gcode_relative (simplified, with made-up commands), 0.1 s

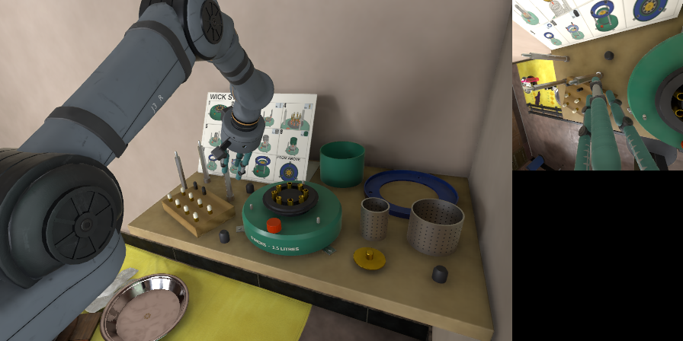R 758 174 130, 29 45 -84, 60 -77 -21, 35. Base. Camera 118 -268 523, 77 44 -46, 45 -89 -11

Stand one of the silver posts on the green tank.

G91 G1 X0.3 Y0.4 Z-1.1 A0.7 B0.2 C-0.3 S35.2
